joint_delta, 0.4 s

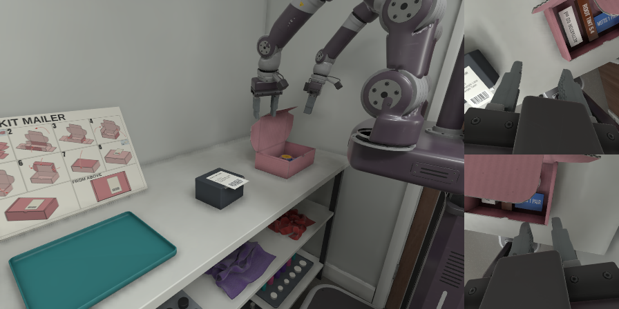R joints 16 2 34 104 16 35 -43, 407 -255 236, 15 12 -98, 25 -97 -8, 28. L joints -11 1 39 92 20 39 -43, 441 67 261, 14 -24 -96, -64 -76 10, 52. Torso joints 730. Base. Camera -2 849 423, 56 -76 -34, -80 -60 4

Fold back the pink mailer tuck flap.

R570617458352528616180521 L473650450350472562420500 B500500500
